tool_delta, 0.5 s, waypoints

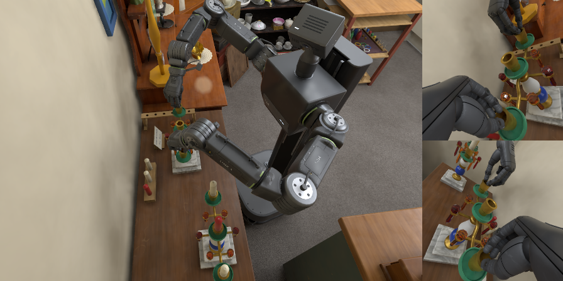R -134 681 669, -1 100 0, -30 0 -95, 7, tips 12 28 104, 19 48 105, 5 48 105, -8 34 55, -18 32 50. L -101 681 451, -1 100 0, 80 1 -60, 6, tips 12 -28 105, 20 -47 105, 5 -47 104, -8 -34 55, -18 -32 50. Base. Camera 951, 0 81 58, 100 0 0

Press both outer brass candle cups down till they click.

R499499496500501500503t501501500i501505501m500504501r500500500l500500499 L498501496499501500507t501500499i500493500m500493502r500500501l500500499 B500500500
